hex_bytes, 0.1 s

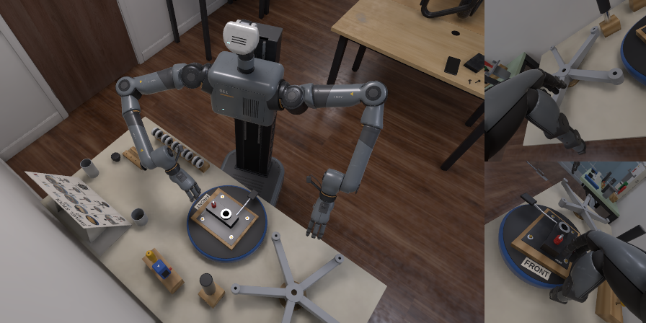R -246 1334 700, -1 100 0, 76 1 -64, 64, tips 17 6 124, 27 87 125, 6 87 124, -16 87 121. L 289 1314 536, 0 100 0, 33 -1 94, 96, tips 17 13 122, 29 -106 123, 6 -107 125, -18 -107 121. Base. Camera 1516, -1 84 54, 100 1 0

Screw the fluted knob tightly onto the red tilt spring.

7A86DC83880A7FD88C543800800800800800800800800800800800800800800800800800800000800800800800800800800800800800800800800800800
